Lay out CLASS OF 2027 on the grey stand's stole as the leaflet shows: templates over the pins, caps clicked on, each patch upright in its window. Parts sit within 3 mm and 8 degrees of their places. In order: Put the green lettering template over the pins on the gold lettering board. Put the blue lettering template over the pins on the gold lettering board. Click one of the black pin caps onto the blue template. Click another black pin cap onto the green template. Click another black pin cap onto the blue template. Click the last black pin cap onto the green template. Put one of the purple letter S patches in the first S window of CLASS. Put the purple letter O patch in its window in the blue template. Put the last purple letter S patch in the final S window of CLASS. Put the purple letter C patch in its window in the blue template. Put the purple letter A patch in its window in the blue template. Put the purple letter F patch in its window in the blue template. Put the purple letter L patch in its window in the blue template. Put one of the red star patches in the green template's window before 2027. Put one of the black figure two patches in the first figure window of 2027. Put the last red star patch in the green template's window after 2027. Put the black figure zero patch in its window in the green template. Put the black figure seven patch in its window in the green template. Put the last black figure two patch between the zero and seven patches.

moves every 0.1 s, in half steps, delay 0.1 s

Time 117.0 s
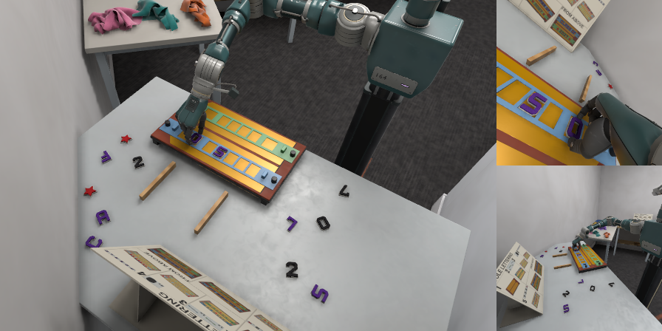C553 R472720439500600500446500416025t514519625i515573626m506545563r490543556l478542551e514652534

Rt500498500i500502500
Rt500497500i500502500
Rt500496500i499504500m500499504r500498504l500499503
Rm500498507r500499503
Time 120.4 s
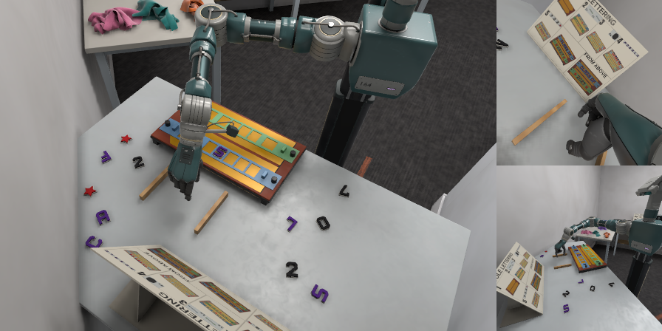C553 R476710382500600500478500403031t515515625i515579626m506543574r490540566l478539560e485650488

hold
hold
hold
hold
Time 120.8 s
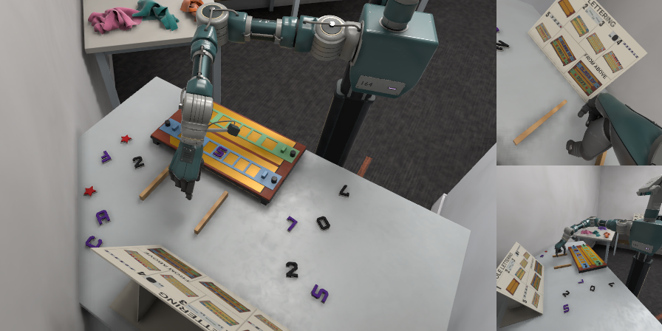C553 R477710383500600500477500403031t515515625i515579626m506543574r490540566l478539560e485650489

hold
hold
hold
hold
R516500493500494500500t500499500
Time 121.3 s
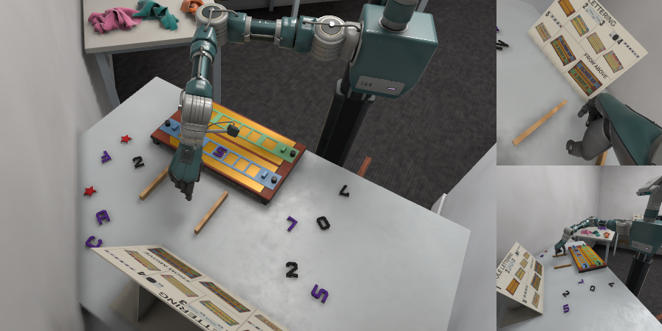C553 R477710383500600500477500403031t515515625i515579626m506543574r490540566l478539560e485650488

R532500480500486500500
R557500462500476500500
R575502450500466500500
R586504441500462500500
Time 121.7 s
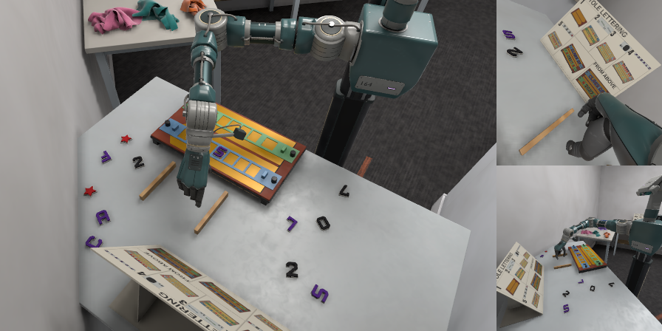C553 R487710375500600500494500400032t515514625i515579626m506543574r490540566l478539560e484653481

R589504438500464500500
R592502438500464500500
R592502438499462502500
R592502438499462502500e516516417
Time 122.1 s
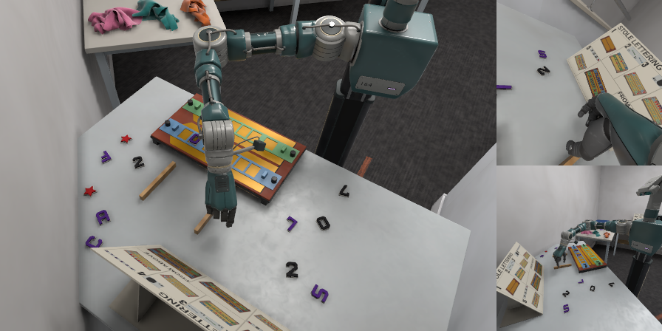C553 R503711363500600501518501402032t515514625i515579626m506543574r490540566l478539560e485657469

R592502438500464500500e520514418
R592502438500464500500e527514413
R592504438498462499500
R592502438498462499500
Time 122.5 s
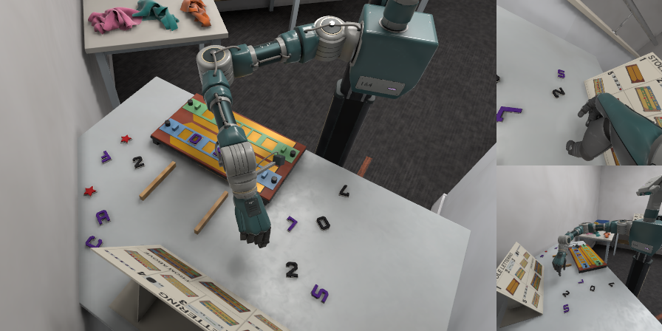C553 R525712347500600500548500412032t515514625i515579626m506543574r490540566l478539560e491661446

R591502440500464500500
R592502438500464500500
R592502438499462502500
R592504438499462502500
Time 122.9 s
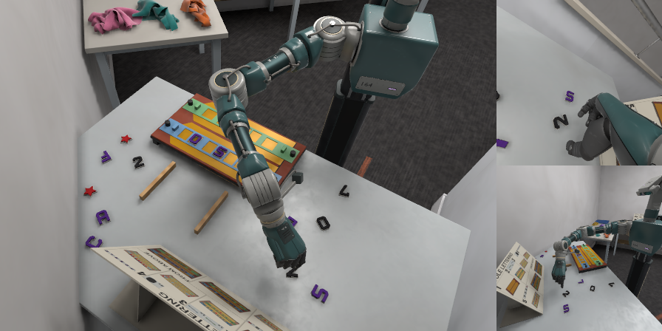C553 R544714333500600501570501429032t515514625i515579626m506543574r490540566l478539560e503665427

R589506438500466500500e584506413
R582518443500474500500e585506425
R572528453497482500500e578512440
R546536473497490500500e553518466
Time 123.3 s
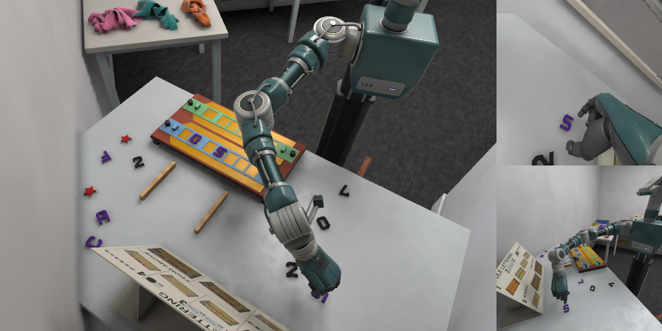C553 R561717321500600501584500445032t515514625i515579626m506543574r490540566l478539560e520666411

R519534490e528516484
R502522501
hold
hold
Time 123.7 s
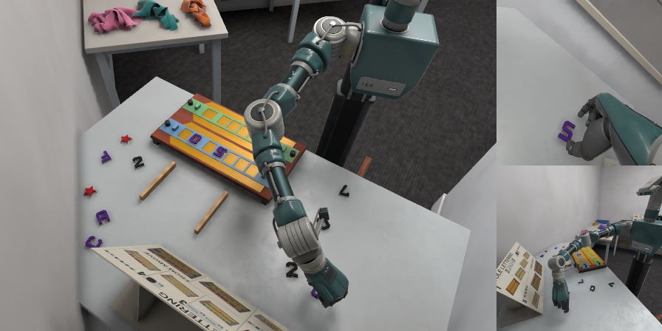C553 R563722319500600500584500446032t515514625i515579626m506543574r490540566l478539560e523669409

R504498501
R504500501
R503510503
R503522505
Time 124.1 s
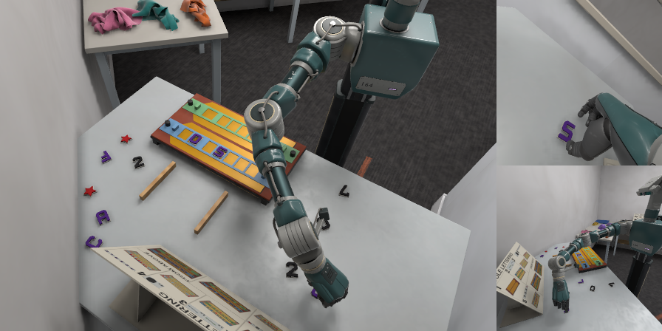C553 R564723319500600500584500446032t515514625i515579626m506543574r490540566l478539560e523669409

R502528507
R502526507
R502520504
R503514503
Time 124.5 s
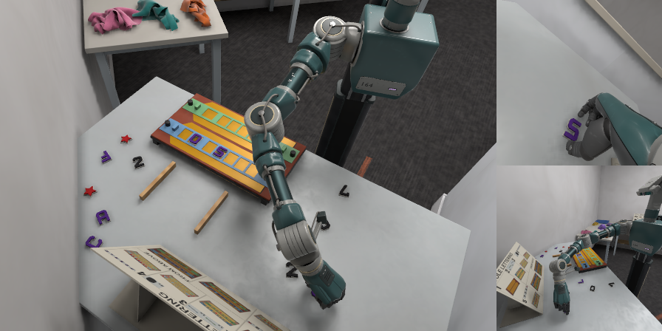C553 R564729320500600500584500446032t515514625i515579626m506543574r490540566l478539560e524672410

hold
hold
Rt500503500i500496500
Rt500509500i500494500
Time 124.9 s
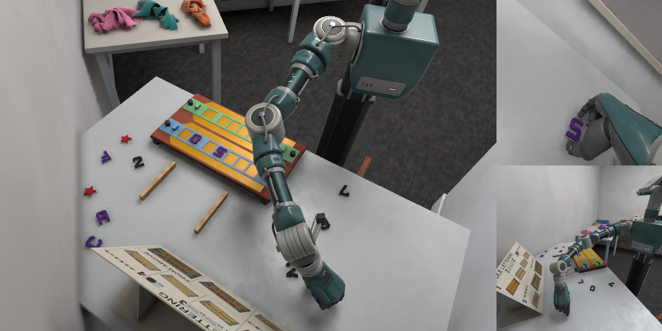C553 R564730320500600500584500446031t515515625i515578626m506543574r490540566l478539560e524672410

Rt500511500i500494500
Rt500505500i500494500
Rt500501499
Rt500505498i501491498m500500499r500500498l501500499
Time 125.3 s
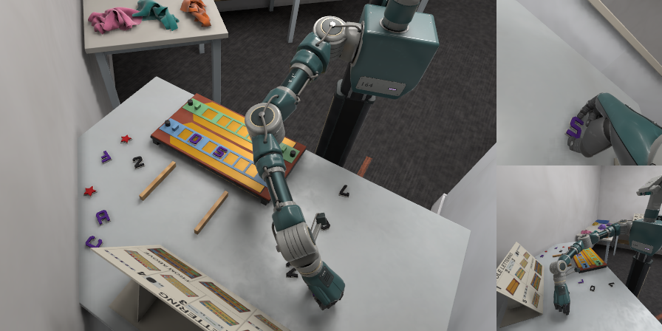C553 R564730320500600500584500446024t515520625i515574626m506543574r490540566l478539560e524672410

Rt501511497i502488497m500500497r500500497l501500497
Rt501512498m500500497r500500497
Rt501513498i501489498m500500497r500500497l501500497
Rm500500497r500500497
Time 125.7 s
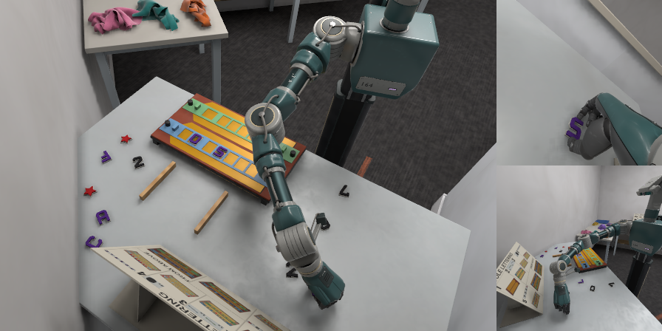C553 R564730320500600500584500446023t515520624i515572625m506543570r490540563l479539556e524672410

Rm500500497r500500497l501501498
Rm500500497r500500497l500500498
hold
Rm500500497r500501497l500500498
R503490503
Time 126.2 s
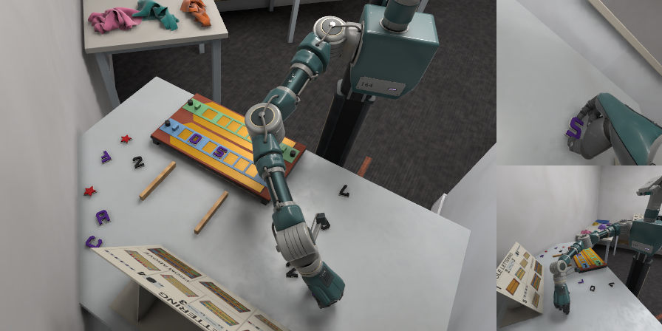C553 R564730320500600500584500446022t515520624i515572625m506543567r490540559l479539554e524672410

R503478503
R502466501m500501498r499501499l500501499
R498460506
R485450524502506501500
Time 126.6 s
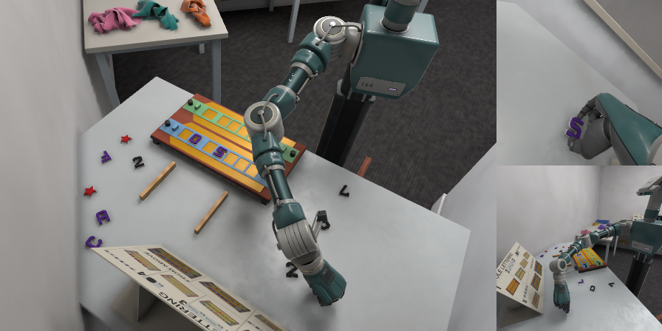C553 R564725320500600500584500446023t515520624i515572625m506544564r490541557l479540552e522670410

R469444547502514501500m500501499r500501499l500501499
R453456570500526500500e413476568
R444476584498534499500e408482587
R441490591501538498500e416486597
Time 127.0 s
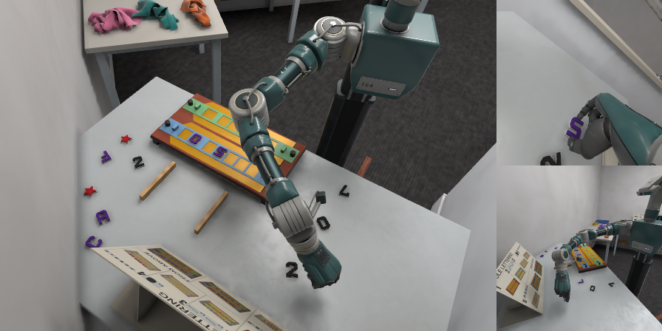C553 R556715331499600500576501435023t515520624i515572625m506545562r490542556l478541551e505665424

R441494591501538498500e428484598
R441496588500538500500
R441496588500538500500
R441496588503538500500
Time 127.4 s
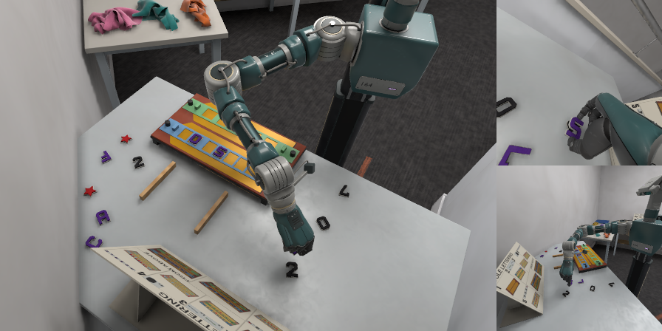C553 R542714350499600499554500416023t515520624i515572625m506545562r490542556l478541551e491661446

R439494590503538500500
R439494590500538500500
R439494590500538500500
R441496588501536498500
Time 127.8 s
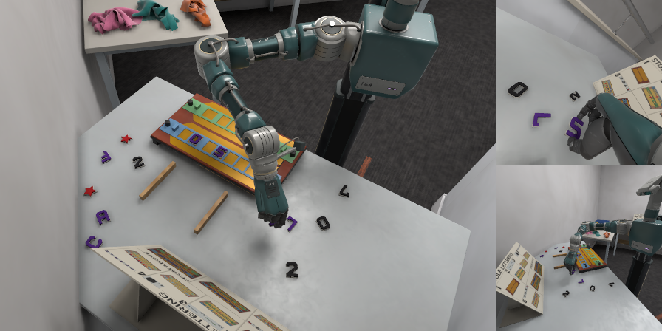C553 R530713367500600500532500405023t515520624i515572625m506545562r490542556l478541551e486658464

R439496587503536500500
R439496587502538501500
R441494588500538500500
R439494590500538500500
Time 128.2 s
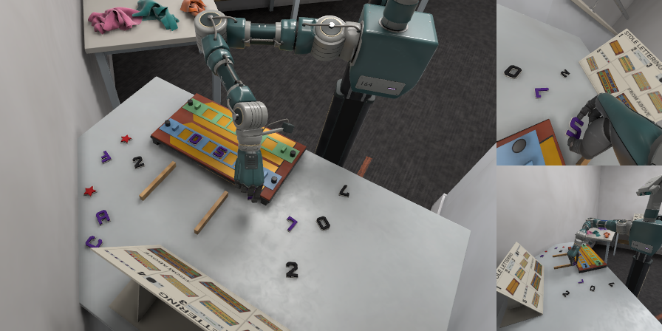C553 R517712386500600500504500400023t515520624i515572625m506545562r490542556l478541551e485652486

R439494590502538501500
R441496588502538501500e529468594
R441496588500538500500
R439494587500538500500
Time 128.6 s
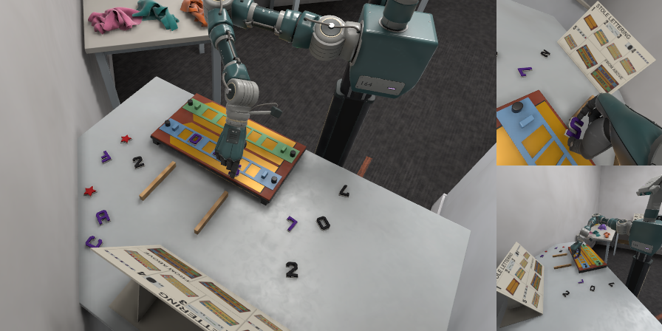C553 R503711405499600500476500403023t515520624i515572625m506545562r490542556l478541551e490643507

R439496590502536501500
R443502585502528501500
R448508576500520500500e543478561
R464518551
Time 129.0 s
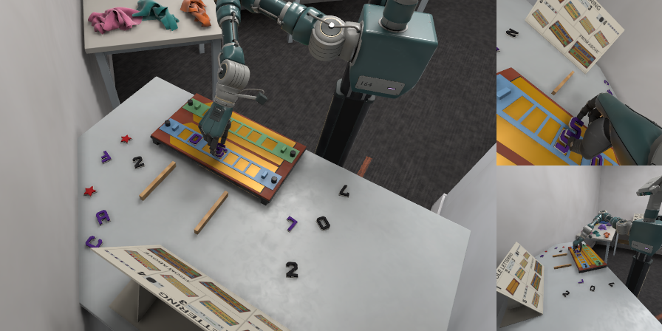C553 R490711424499600500452500412023t515520624i515572625m506545562r490542556l478541551e499636524

R483524525
R495520506502500501500
hold
R503500500
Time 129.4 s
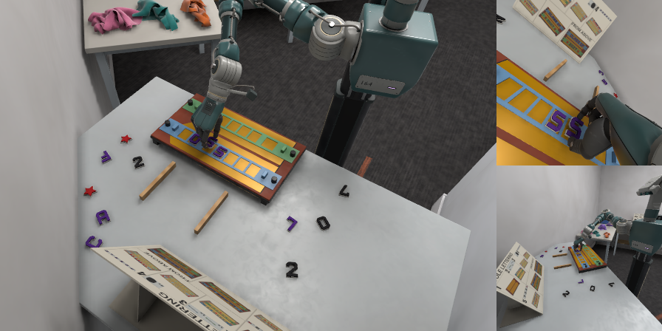C553 R485715431499600500448500414023t515520624i515572625m506545562r490542556l478541551e503635529

hold
R503500500
R500510500501500498500
R497518500
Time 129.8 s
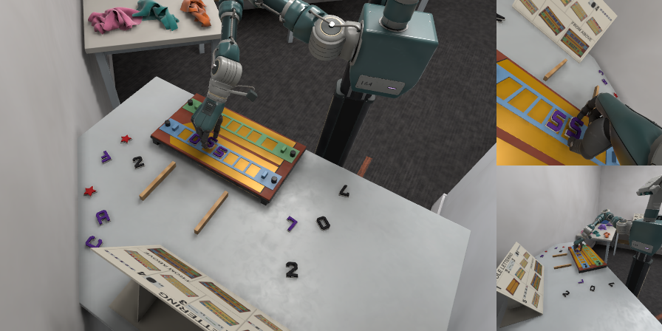C553 R485715431499600500448500414023t515520624i515572625m506545562r490542556l478541551e503635529

R500520500
R503516500
R503510500
hold
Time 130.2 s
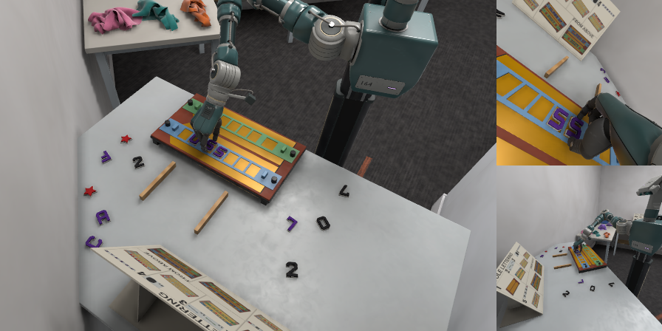C553 R484719432500600501448501414023t515520624i515572625m506545562r490542556l478541551e501636528

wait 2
Rt501506499i501494499
Rt500499500i500499500
Ri500501500
Rt500499500i500502500
Rt500499500i500502500
Rt500497500i500503500
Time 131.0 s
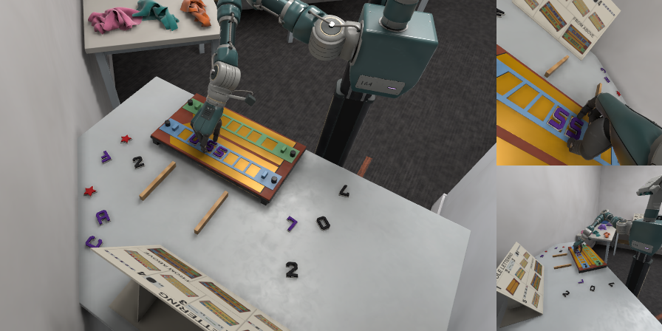C553 R484719431500600501448500414026t515518624i515574625m506545562r490542556l478541551e501636528

Rt500496500i500505500m500499504r500500503l500500502
Ri500504500m500498507r500499504l500499503
Rm500499508r500497505l501498506
Rm500500506r500499506l500499504
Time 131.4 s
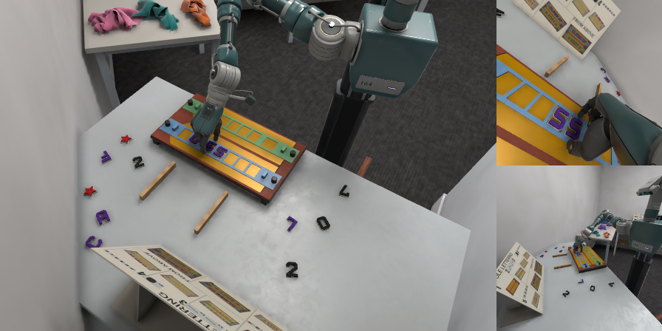C553 R484719431500600501448500414031t515515624i515579625m506544566r490542559l478541553e501636528

Rm500500505l500500503
Rr500501503l500500502
Rr500500502
Rl501500501
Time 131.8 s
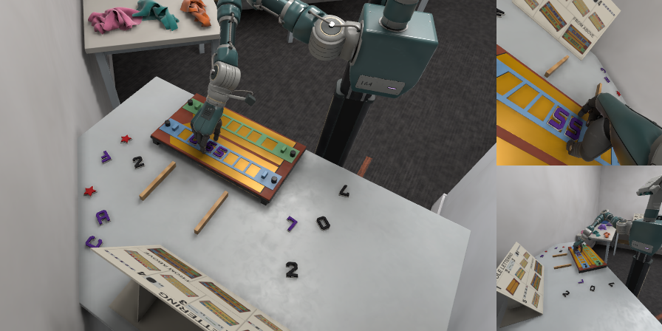C553 R484719431500600501448500414032t515514624i515579625m506543574r490540566l478539558e501636528

Rl501500501
hold
hold
hold
R501500498
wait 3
R503490500
R503480500
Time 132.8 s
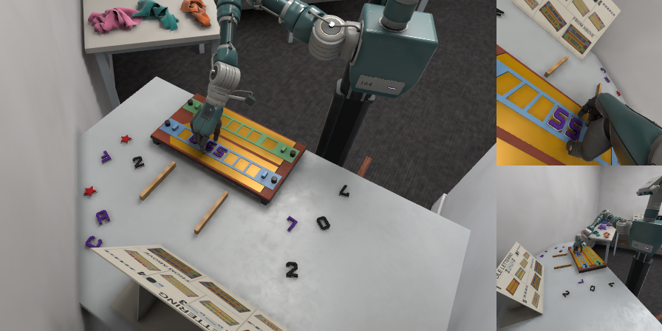C553 R484719431500600501448500414032t515514624i515579625m506543574r490540566l479539559e501636528

R503470500
R503466500
R503464500
R503468500
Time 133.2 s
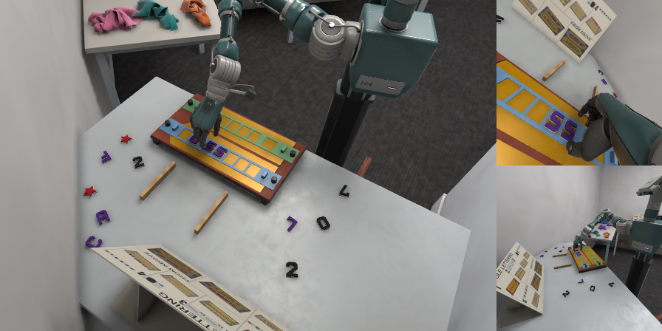C553 R484713431500600501448500414032t515514624i515579625m506543574r490540566l479539559e503634529

R503480500
hold
hold
hold
B499499500
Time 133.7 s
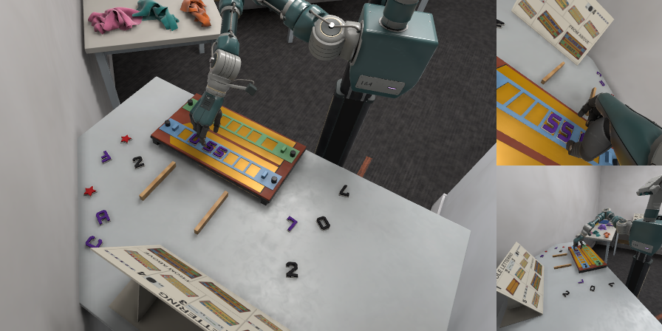C553 R484710431500600501448500414032t515514624i515579625m506543574r490540566l479539559e504632530

B498494500
B496487500
R499500502 B493480500
B490474500
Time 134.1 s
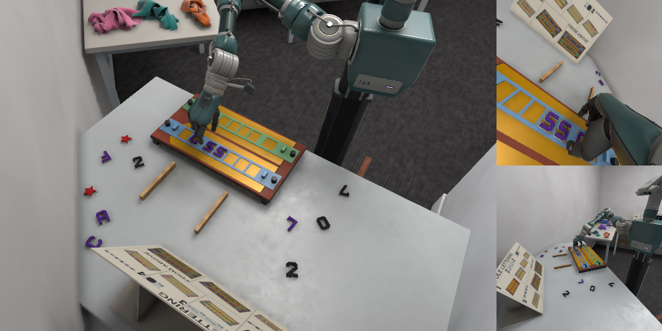C553 R480710434500600501448501414032t515514624i515579625m506543574r490540566l479539559e500632532

B489469500
B487464500
B486460500
B485457500
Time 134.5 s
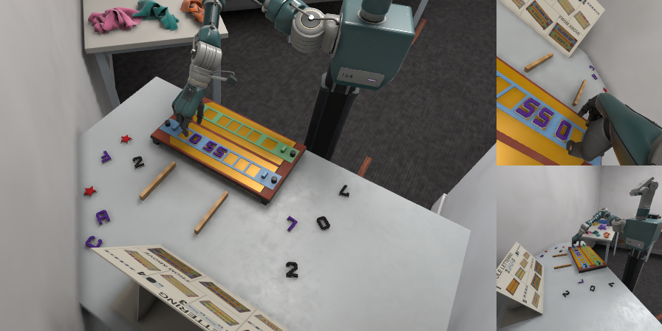C553 R466710442500600501448501414032t515514624i515579625m506543574r490540566l479539559e486632541

B484455500
B483453500
B483453500
B483453500
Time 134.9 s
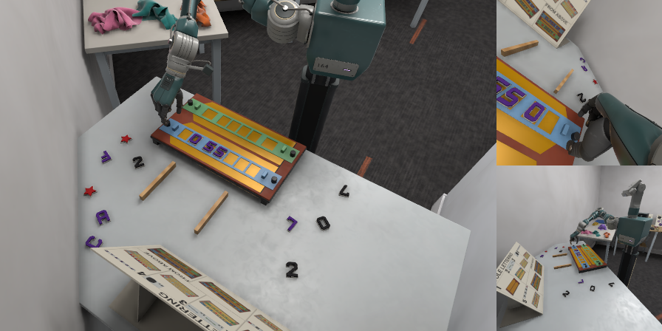C553 R448710453500600501448500414032t515514624i515579625m506543574r490540566l479539559e468632552

B484455500
B485458500
B487462499
B488466500
